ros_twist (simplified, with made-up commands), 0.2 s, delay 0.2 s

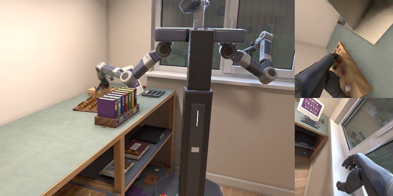R 323 -414 291, 14 0 -99, 78 62 11, 50, tips 15 14 124, 21 79 125, 4 79 125, -13 80 122, -27 82 109. L 382 683 35, 8 40 -91, -93 36 7, 96, tips 15 26 115, 20 -126 109, 4 -124 114, -13 -124 111, -29 -117 93. Base. Camera -1736 272 590, 96 2 -28, 2 -100 2

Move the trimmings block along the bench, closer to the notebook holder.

right_twist: {linear: {x: 0.001, y: -0.002, z: -0.001}, angular: {x: 0.00, y: 0.00, z: 0.00}}
right_gripper: {position: 0.050}
right_thumb: {thumb_x: 0.000, thumb_y: 0.000, thumb_z: 0.000}
right_index: {index_x: 0.000, index_y: 0.000, index_z: 0.000}
right_middle: {middle_x: 0.000, middle_y: 0.000, middle_z: 0.000}
right_ring: {ring_x: 0.000, ring_y: 0.000, ring_z: 0.000}
right_little: {little_x: 0.000, little_y: 0.000, little_z: 0.000}
left_twist: {linear: {x: 0.000, y: 0.000, z: 0.000}, angular: {x: 0.00, y: 0.00, z: 0.00}}
left_gripper: {position: 0.096}
left_thumb: {thumb_x: 0.000, thumb_y: 0.000, thumb_z: 0.000}
left_index: {index_x: 0.003, index_y: -0.006, index_z: 0.000}
left_middle: {middle_x: 0.000, middle_y: 0.000, middle_z: 0.000}
left_ring: {ring_x: 0.000, ring_y: 0.000, ring_z: 0.000}
left_little: {little_x: 0.000, little_y: 0.000, little_z: 0.000}
cmd_vel: {linear: {x: 0.000, y: 0.000}, angular: {z: 0.00}}
